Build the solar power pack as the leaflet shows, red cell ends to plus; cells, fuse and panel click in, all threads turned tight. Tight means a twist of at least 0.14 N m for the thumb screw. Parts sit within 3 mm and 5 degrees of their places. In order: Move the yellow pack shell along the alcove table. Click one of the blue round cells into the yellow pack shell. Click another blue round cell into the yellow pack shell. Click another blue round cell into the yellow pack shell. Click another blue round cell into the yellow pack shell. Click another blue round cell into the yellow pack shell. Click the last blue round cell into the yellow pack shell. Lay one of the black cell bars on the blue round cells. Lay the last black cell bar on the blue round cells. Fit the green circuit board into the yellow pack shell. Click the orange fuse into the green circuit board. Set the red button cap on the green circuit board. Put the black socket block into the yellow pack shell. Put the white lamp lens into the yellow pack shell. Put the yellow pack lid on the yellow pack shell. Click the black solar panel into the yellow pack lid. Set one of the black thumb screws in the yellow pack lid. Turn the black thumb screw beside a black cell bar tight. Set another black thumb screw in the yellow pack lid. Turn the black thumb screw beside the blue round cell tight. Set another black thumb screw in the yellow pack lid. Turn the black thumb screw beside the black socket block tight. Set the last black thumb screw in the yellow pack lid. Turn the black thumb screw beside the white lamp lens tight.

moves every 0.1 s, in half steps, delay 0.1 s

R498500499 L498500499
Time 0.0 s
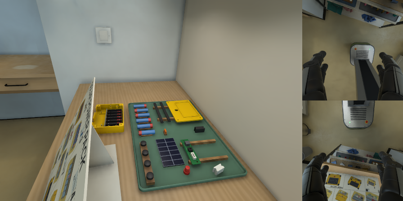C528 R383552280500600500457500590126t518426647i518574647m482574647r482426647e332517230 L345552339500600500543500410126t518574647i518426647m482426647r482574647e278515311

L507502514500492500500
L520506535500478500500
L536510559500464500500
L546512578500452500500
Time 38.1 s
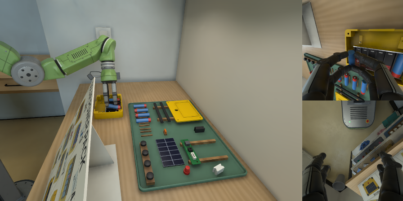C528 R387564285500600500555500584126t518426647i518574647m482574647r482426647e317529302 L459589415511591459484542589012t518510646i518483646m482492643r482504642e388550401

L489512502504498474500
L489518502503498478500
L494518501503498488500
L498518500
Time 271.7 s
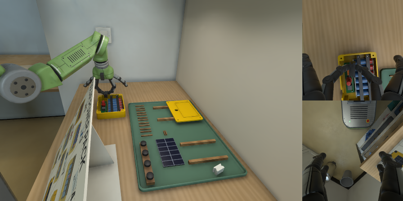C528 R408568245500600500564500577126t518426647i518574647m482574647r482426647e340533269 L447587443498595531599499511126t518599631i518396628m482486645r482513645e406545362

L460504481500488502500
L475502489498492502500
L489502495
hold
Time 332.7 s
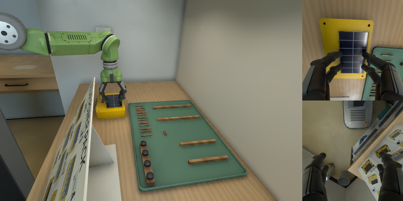C528 R401540280500600500564500577126t518426647i518574647m482574647r482426647e334505305 L459589425502600501597498523048t518531647i518466648m482468648r482532647e393514385

L498470502i500504499m500501499
L498468500i500506499m500505499
L498476498i500505499m500505499
L498486500i500503499m500504499
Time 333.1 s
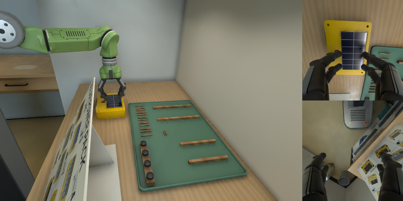C528 R402540280500600500564500577126t518426647i518574647m482574647r482426647e334505305 L459584425502600501597498523048t518531647i518467648m482466648r482531647e392512385

hold
hold
hold
hold
L498498500
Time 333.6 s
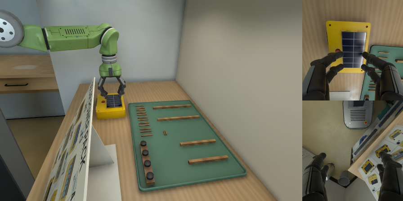C528 R402540280500600500564500577126t518426647i518574647m482574647r482426647e334505305 L459583425502600501597498523045t518531647i518470647m482469647r482531647e392512384

Lt500506502i500493502m500494502r500506501
Lt500517504i500480504m500485503r500519503
Lt500533502i500470502m500468502r500534501
Lt500533499i500464498m500467499r500535499
Lt500523497r500522497
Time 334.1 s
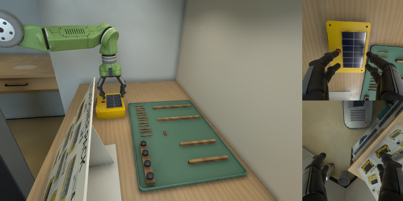C528 R402540280500600500564500577126t518426647i518574647m482574647r482426647e334505305 L459583425502600501597498523080t518548651i518452650m482454650r482548650e392512385

Lt500511497i500485497m500485497r500513497
Lt500506498m500492498
Lt500503499
Lt500503499
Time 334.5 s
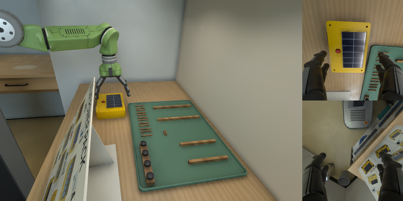C528 R402540280500600500564500577126t518426647i518574647m482574647r482426647e334505305 L459583425502600501597498523126t518572647i518427647m482428647r482573647e392512385

Lt500500499r500499500
L516498500498506500500t500489500i500506500m500506500r500494500
L542496499496516500500t500487501i500512500m500511500r500489500
L575494496494526499500t500488500m500511499r500489499
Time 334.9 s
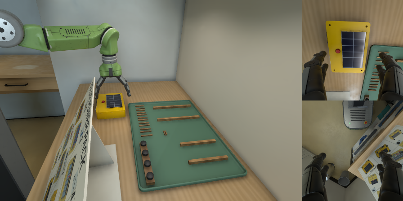C528 R402540280500600500564500577126t518426647i518574647m482574647r482426647e334505305 L460582425502600500598498522126t518571646i518428647m482428647r482572647e393512385

L599492497494536499500t500493499i500510499m500510499r500489499
L599490497494536499500t500495500i500510500m500511500r500489500
L581492497494528499500t500496500i500510499m500512500r500488500
L553494498494520497500t500495500i500511500m500512500r500487500
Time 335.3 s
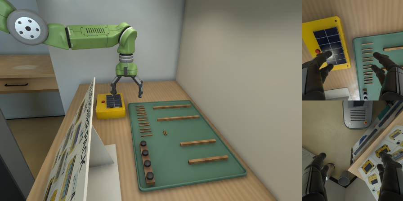C528 R402540280500600500564500577126t518426647i518574647m482574647r482426647e334505305 L478581424501600496600499499099t518558646i518442647m482442646r482557646e409511393

L530494497496512498500t500494500i500511499m500512497r500488497
L512494497t500493500i500512494m500512492r500488491
L502496498500502498500t500492500i500512489m500513486r500487485
Lt500491497i500513485m500512487r500488487
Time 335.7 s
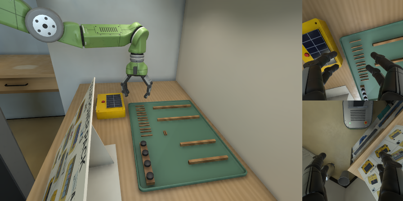C528 R402540280500600500564500577126t518426647i518574647m482574647r482426647e334505305 L487581424500600493599499489079t518551647i518456645m482458644r482541643e417509396

Lt500491493i500511489m500511491r500489492
Lt500491490i500511494m500510496r500490497
Lt500490487i500509498m500506499r500494499 B499498498
Lt500489490i500505500m500505500r500496500 B496489491
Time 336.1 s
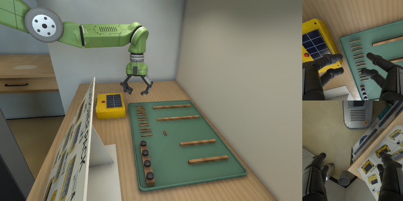C528 R402540280500600500564500577126t518426647i518574647m482574647r482426647e334505305 L487581424501600493599499489051t518539640i518471631m482473630r482527631e417509396

Lt500491494i500503500 B492476481
Lt500493498 B489468475
Lt500494500 B490472478
Lt500502502i500505499m500504499r500495499 B495486488
